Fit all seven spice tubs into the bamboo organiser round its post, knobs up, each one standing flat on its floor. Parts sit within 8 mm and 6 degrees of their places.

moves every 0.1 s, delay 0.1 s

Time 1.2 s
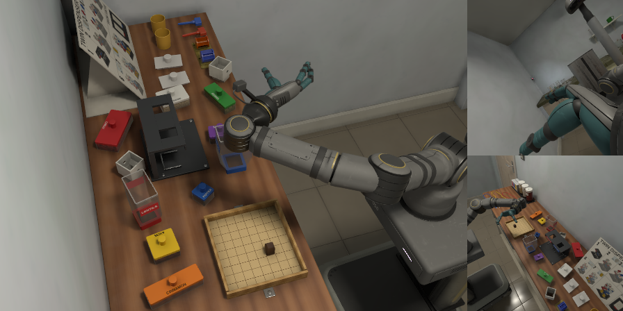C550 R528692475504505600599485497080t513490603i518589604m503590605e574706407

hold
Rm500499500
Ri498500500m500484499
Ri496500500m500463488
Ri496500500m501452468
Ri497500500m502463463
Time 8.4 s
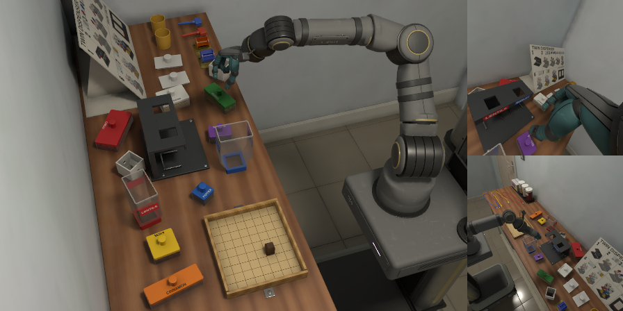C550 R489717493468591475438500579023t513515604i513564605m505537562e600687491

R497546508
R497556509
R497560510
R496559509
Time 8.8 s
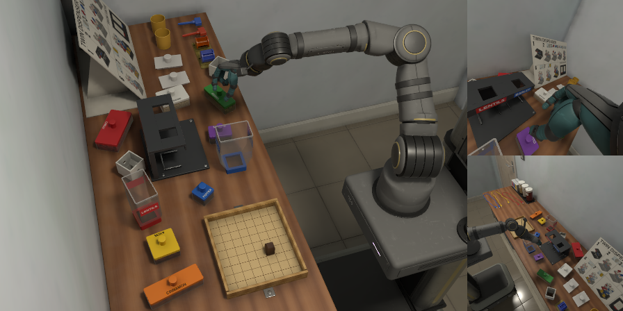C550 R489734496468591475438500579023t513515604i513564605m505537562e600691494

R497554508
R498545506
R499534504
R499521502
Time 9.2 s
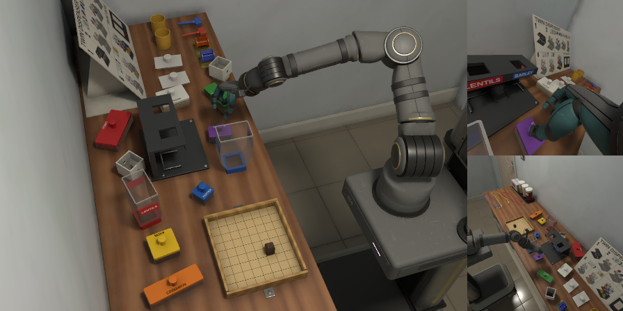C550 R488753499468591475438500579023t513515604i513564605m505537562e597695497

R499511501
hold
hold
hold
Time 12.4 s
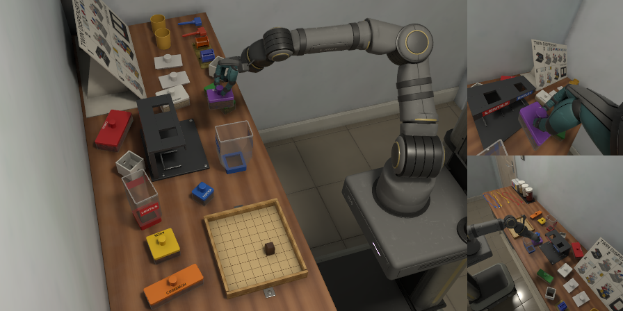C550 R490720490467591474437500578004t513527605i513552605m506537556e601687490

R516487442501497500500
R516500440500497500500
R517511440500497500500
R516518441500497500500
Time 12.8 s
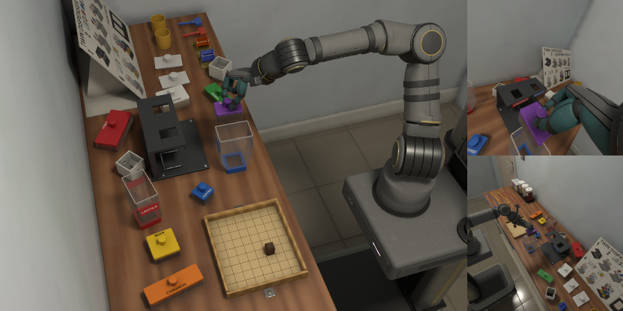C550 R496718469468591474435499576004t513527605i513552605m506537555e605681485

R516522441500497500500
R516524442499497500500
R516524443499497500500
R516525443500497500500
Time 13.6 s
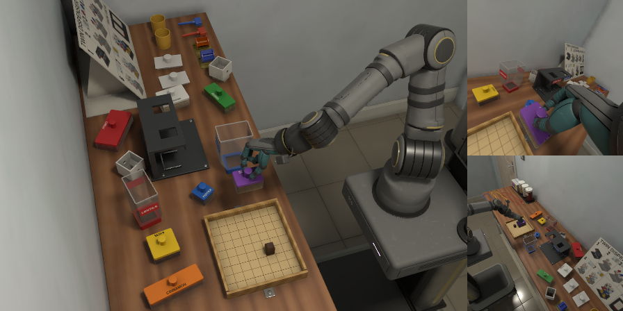C550 R508736428468591472430498572004t513527605i513552605m506537555e602672469

R513534453500498500500
R511534460
R508531472499499500500
R505526483
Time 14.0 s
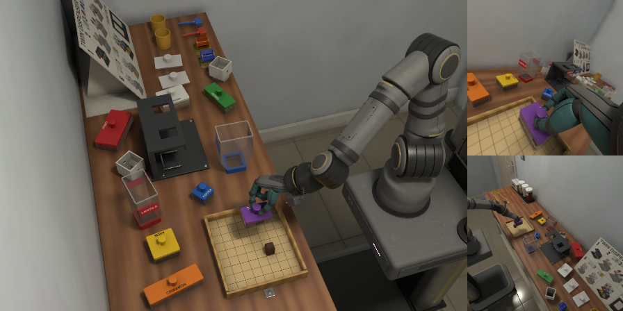C550 R512749413468591472429497570004t513527605i513552605m506537555e600668452

R502517492
R500510497
hold
hold
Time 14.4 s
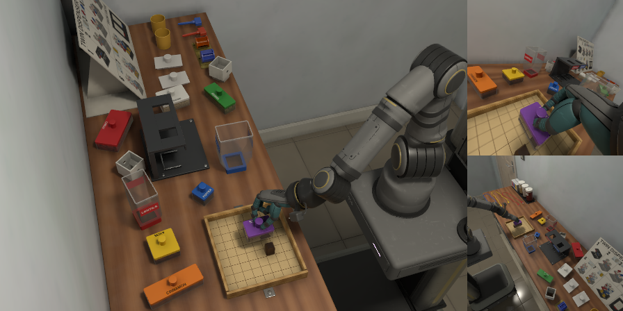C550 R513754410468590471429497570004t513527605i513552605m506537555e600668445

hold
hold
Rt502507498
hold
R499499501
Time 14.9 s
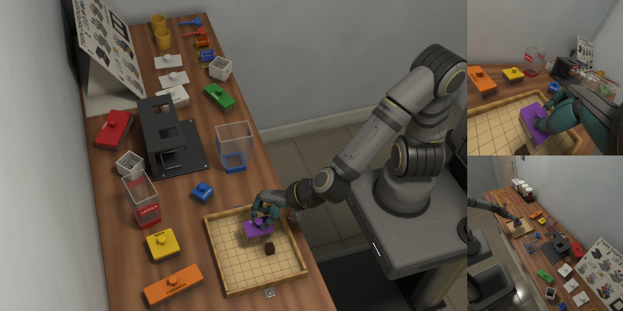C550 R513754410468590471429497570004t514527605i513552605m506537555e600668445

hold
hold
R499501501
R499503502500500499500
R499505502499501499500
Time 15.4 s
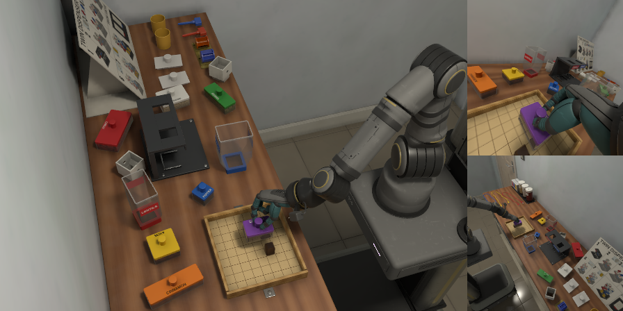C550 R513754411468590471429497570004t514527605i513552605m506537555e600668445

R499506502
R499506501
R499506501
R499506500
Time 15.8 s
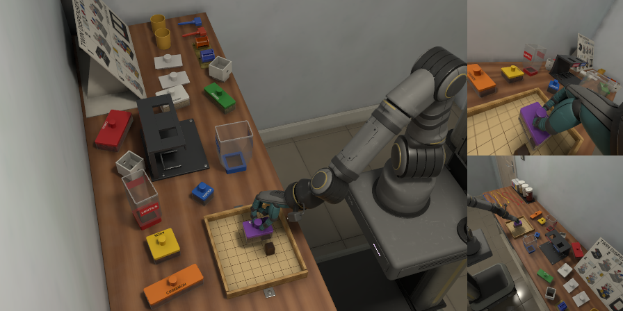C550 R512756411469590471429499571004t514527605i513552605m506537555e600668442

R500506500
R500506500
R500506500
R499506501
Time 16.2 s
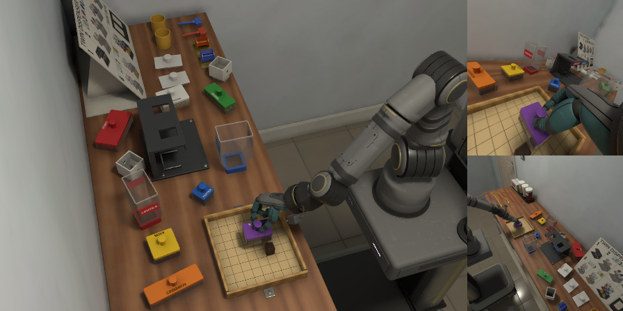C550 R512758411469590470429499571004t514527605i513552605m506537555e600668438

R499506501
R499505501
R500505500
R500505500
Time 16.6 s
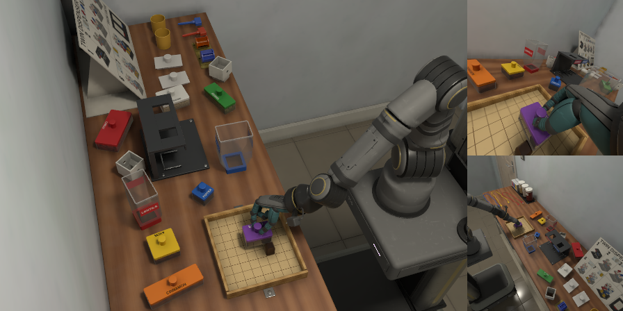C550 R512760411469590471429499571004t514527605i513552605m506537555e600668435

R500506500
R499506501t500507498
R499506500
R499505500
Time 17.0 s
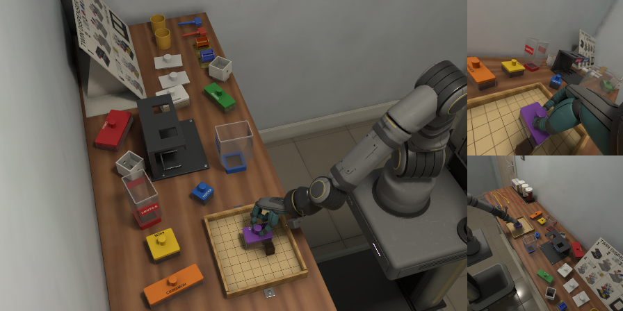C550 R512763411469590471429499571004t514528604i513552605m506537555e600669432

hold
hold
R500499501
hold
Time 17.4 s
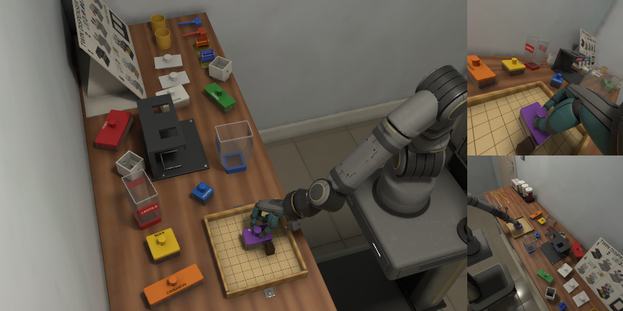C550 R512764411469590471429499571004t514528604i513552605m506537555e600669431

hold
hold
Rt500503499i501496499
Rt500499500i500499500
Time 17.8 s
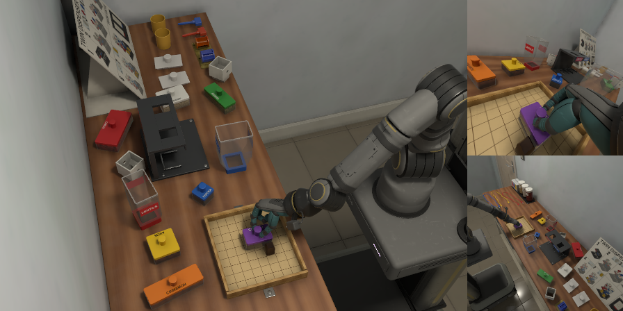C550 R512763411469590471429499571004t514527605i513552605m506537555e600669431

Ri500501500
Rt500499500i500502500
Rt500498500i500503500
Rt500497500i500503500
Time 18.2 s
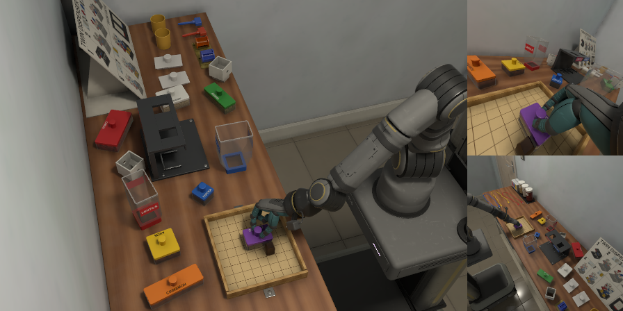C550 R512763411469590471429499571007t513525605i513554605m506537555e600669431

Rt500495500i500504500m500500502
Rm500499503
Rm500498504
Rm500500505
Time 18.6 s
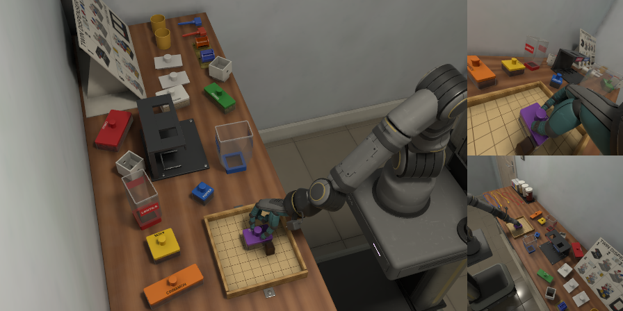C550 R512763411469590471429499571013t513521605i513558605m506536558e600669431

hold
Rt500499500
hold
hold
R499498500e501498496
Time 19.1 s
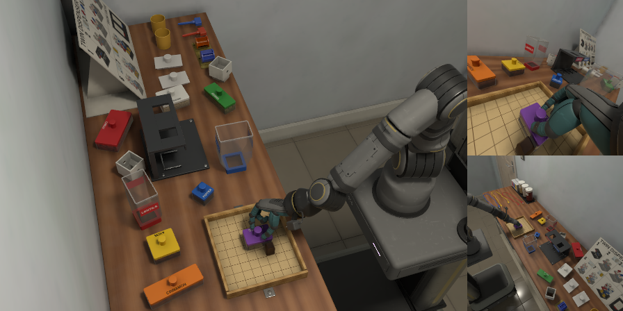C550 R512763411469590471429499571014t513520605i513558605m506537562e600669431

R499492500e501492496
R499483500e501483497
R500474501e501476504
R500468501e500473510
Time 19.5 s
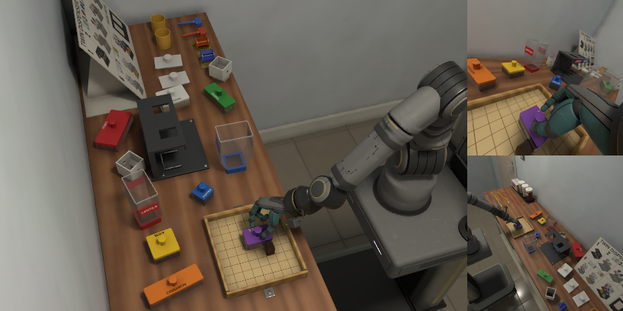C550 R512758411469590470429499571015t513520605i513558605m506537562e600664431

R500470501e500473508
R499472501e500474504
R499476501e500475498
R499479500e500476492
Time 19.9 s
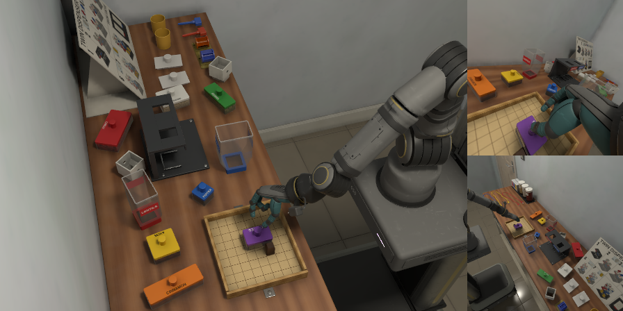C550 R512748411469590470429499571015t513520605i513558605m506537562e600655433

R499486501e500482488
hold
R500499500
hold
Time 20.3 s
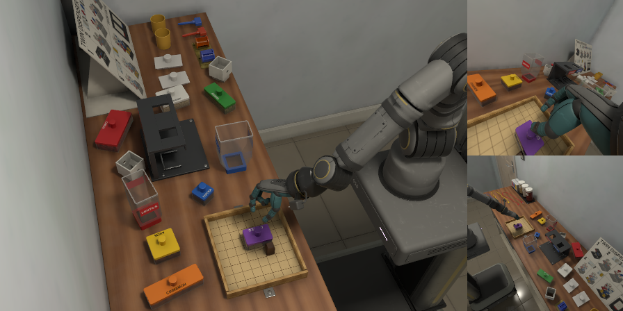C550 R512745411469590471429499571015t513520605i513558605m506537562e600650430

hold
hold
R493501507t500497500i500503500
R486503514500499499500t500495500i500506500
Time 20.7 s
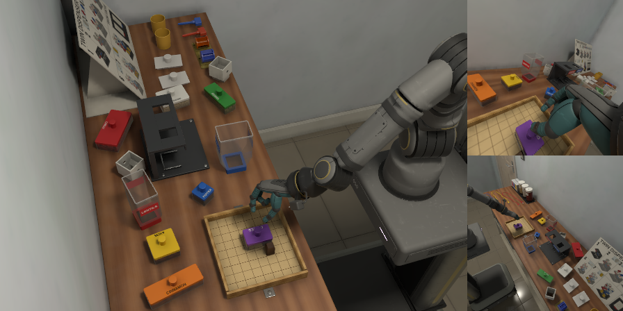C550 R512745411469590470429499571015t513520605i513559605m506537562e600650430

R475505524500498499500
R467507532m500500501
R460509539500497499500
R457511542501496499500
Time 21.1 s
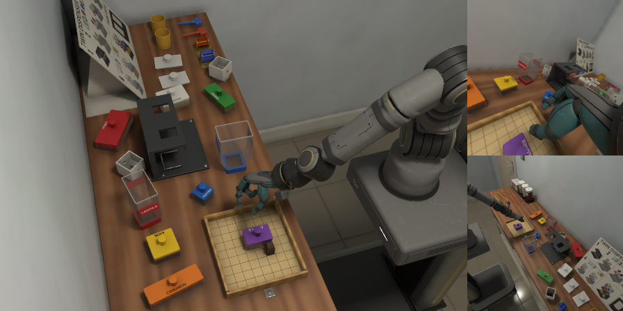C550 R500748423471591470427500568022t513515605i513564606m506537563e594653422

R455511544501496499500
R455512544500496500500
R457513542500497500500
R462514538500497500500
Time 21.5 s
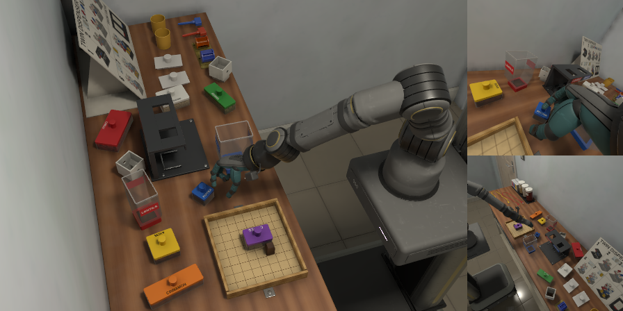C550 R486752437473591469424500565022t513515605i513564606m506537563e578661419

R470514529
R478513522500499500500
R487510512
R493506506
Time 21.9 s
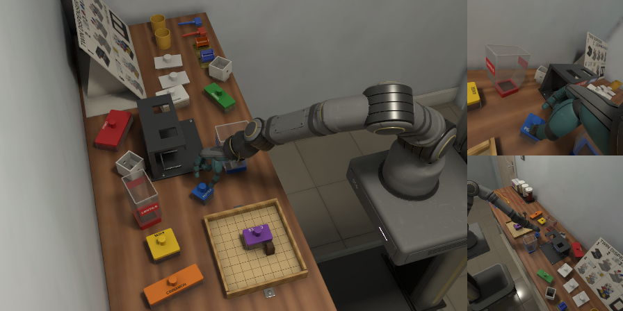C550 R478757445474591469423500564022t513515605i513564606m506537563e568668418

hold
R499500500
R500500500
hold
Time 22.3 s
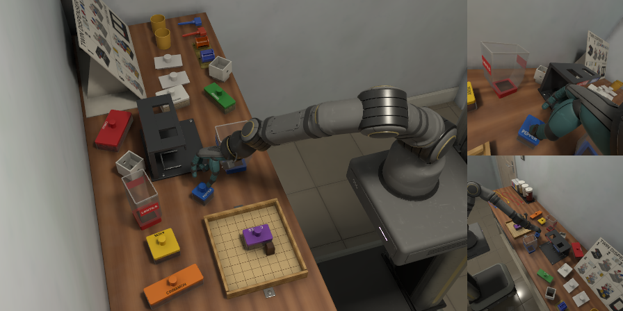C550 R477757446474591469423500564022t513515605i513564606m506537563e567669418

hold
hold
R499508500t500506500i500495500
R499516500
R499521500i500495500
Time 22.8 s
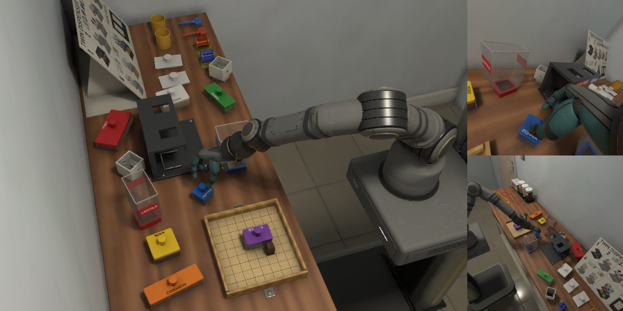C550 R477760446474591469423500564017t513519605i513561606m506537563e566671416

R500519501499501500500t500505500i500494500
R500512501t500504500i500494500
R500506501t500504500i500494500
Rt499504500i500494500
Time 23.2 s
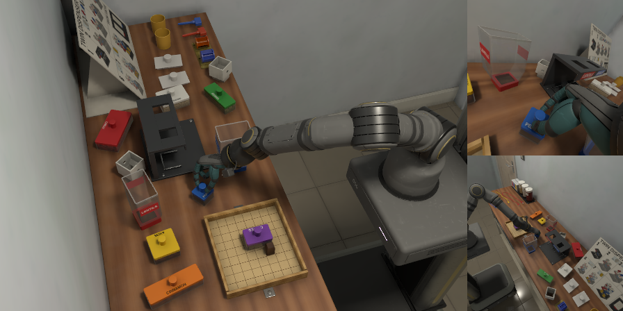C550 R477765446474591468424501565008t513524605i513554606m506537563e564675414

Rt499505500i500494500
Rt499505500i500494500
Rt500503499i500496499m500500499
Rt501506498i501493497m500500497
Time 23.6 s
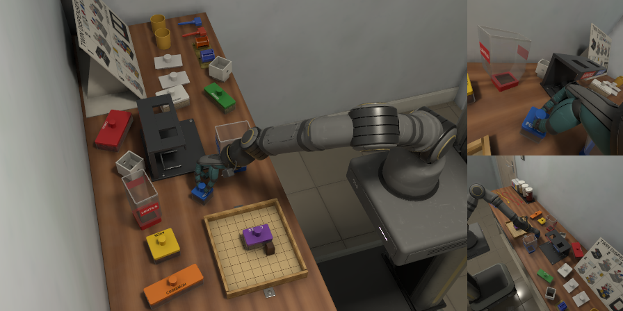C550 R477765446474591468424501565006t513526605i513551606m506537562e564675414

hold
Rt501509498i501491498m500500497
Rm500500497
hold
R500499500
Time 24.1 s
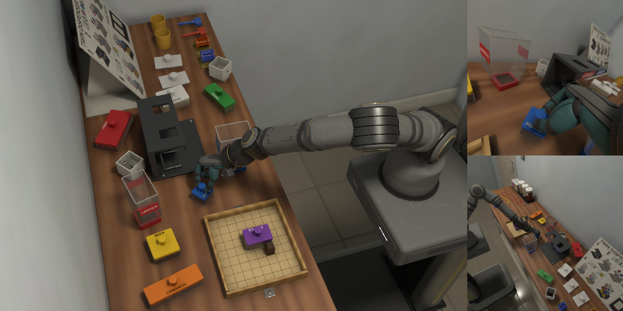C550 R477765446474591468424501565005t513526605i513550606m506537558e564675414

R502493498m500500497
R504485495
R511475486500503501500
R519470476500508500500
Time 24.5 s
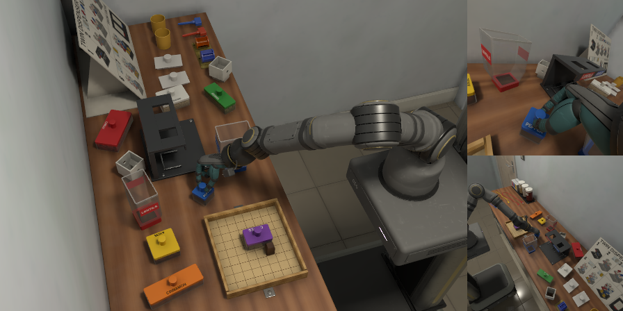C550 R478762445474591468424500565005t513526605i513550606m506537556e567671415

R527469465500514500500
R531469459501518501500e540459534
R533471456501521502500
R535476454501522501500
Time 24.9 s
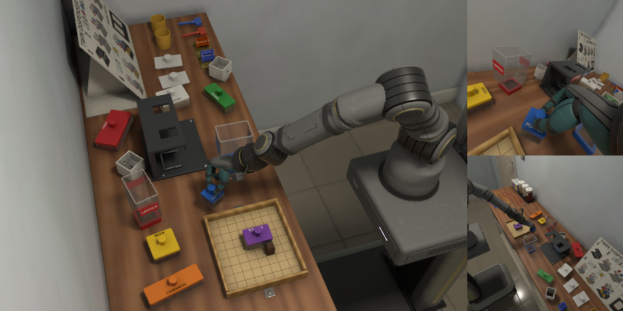C550 R487751433467591474436499577005t513526605i513550606m506537555e581657424

R535480454500523500500
R535483455500522500500
R536486453500522500500
R537492451500521500500
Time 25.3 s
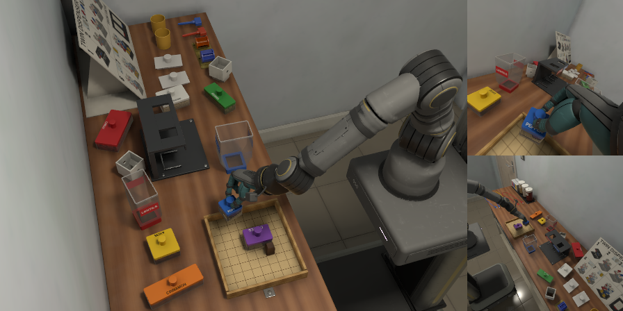C550 R499744417460590484459498591005t513526605i513550606m506537555e588654423

R535503453500517499500
R530515459500512499500
R520523472500507499500
R511525485
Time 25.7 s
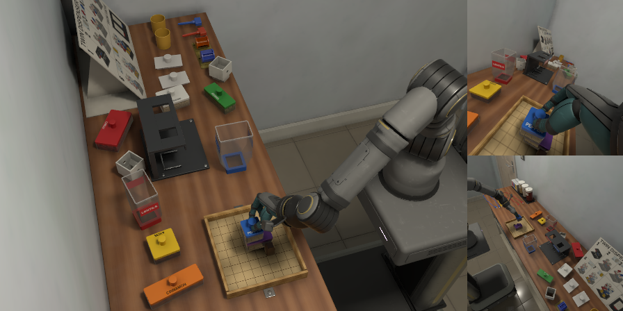C550 R511745401458590492477498597005t513526605i513550606m506537555e589658416

R504519495500501500500
R501511499
R500504500
hold
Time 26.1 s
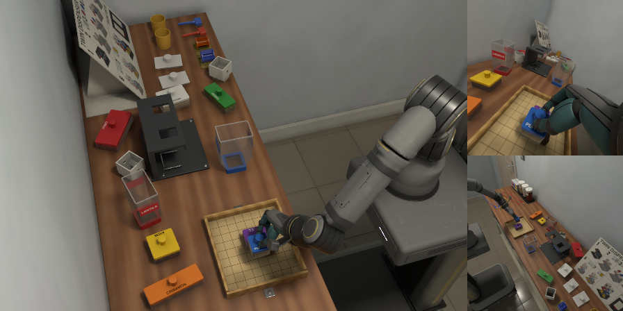C550 R513752399457590493479498598005t513526605i513550606m506537555e588660412

hold
hold
R499501501
R500503501
R500505502e501503494
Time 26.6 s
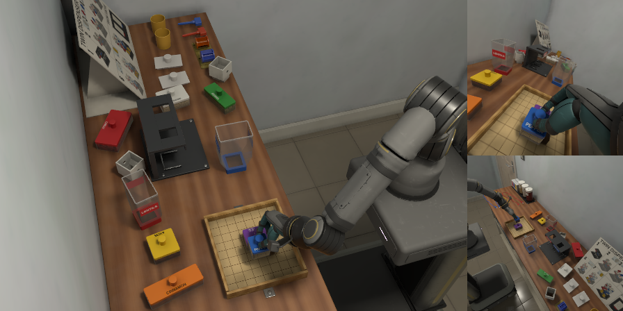C550 R513752399458590493479498598005t513526605i513550606m506537555e588660412

R500506501
R500506501
R499506501
R499506501
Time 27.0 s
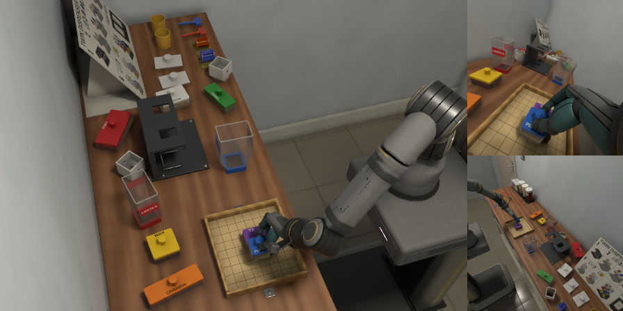C550 R513754399458590493479498598005t513526605i513550606m506537555e588661410

R499507501
R500506500
R500506501
R500506501
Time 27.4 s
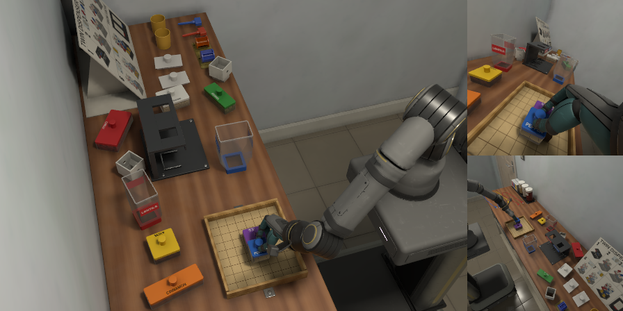C550 R513757399458590493479498598005t513526605i513550606m506537555e587662409

R499506501
R499506501
R499506501
R500506501
